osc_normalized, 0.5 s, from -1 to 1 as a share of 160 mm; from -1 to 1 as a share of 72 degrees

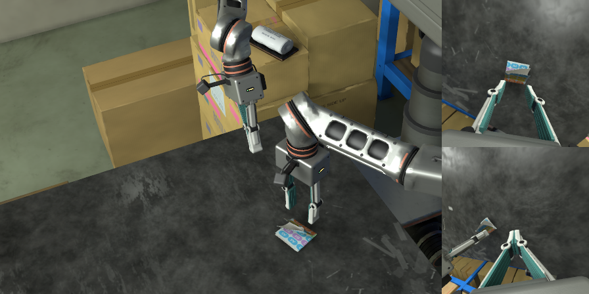R 570 54 121, -1 38 -93, 3 -93 -38, 0. L 538 235 74, 0 0 -100, 40 -92 0, 51. Camera 988 1147 1227, -21 -70 -69, -93 36 -8

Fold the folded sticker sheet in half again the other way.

[0.000, 0.000, 0.000, 0.000, 0.000, 0.000, 1.00, 0.111, 0.046, -0.155, 0.000, 0.000, 0.000, 0.28]
